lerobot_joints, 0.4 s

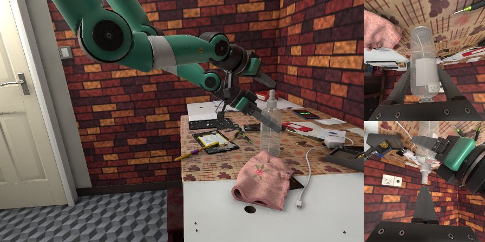R joints -27 16 75 9 -30 -10, 495 71 235, 75 46 -47, -53 85 0, 0. L joints -14 22 39 0 -10 0, 513 71 103, 77 -19 -61, 24 97 0, 59. Torso joints 505. Base. Camera 240 -565 334, -2 96 -29, 100 0 -9
{"right_j1.pos": -26.8, "right_j2.pos": 15.8, "right_j3.pos": 75.4, "right_j4.pos": 8.7, "right_j5.pos": -29.5, "right_j6.pos": -9.9, "right_grip.pos": 0, "left_j1.pos": -14.1, "left_j2.pos": 22.3, "left_j3.pos": 39.4, "left_j4.pos": 0.3, "left_j5.pos": -9.7, "left_j6.pos": -0.2, "left_grip.pos": 74, "t1.pos": 504.5, "forward.pos": 0.0, "left.pos": 0.0, "turn_left.pos": 0.0}

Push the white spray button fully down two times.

{"right_j1.pos": -26.7, "right_j2.pos": 16.3, "right_j3.pos": 73.1, "right_j4.pos": 9.5, "right_j5.pos": -27.9, "right_j6.pos": -10.8, "right_grip.pos": 0, "left_j1.pos": -14.1, "left_j2.pos": 22.4, "left_j3.pos": 39.2, "left_j4.pos": 0.6, "left_j5.pos": -9.6, "left_j6.pos": -0.4, "left_grip.pos": 63, "t1.pos": 504.4, "forward.pos": -0.1, "left.pos": 0.0, "turn_left.pos": 0.0}
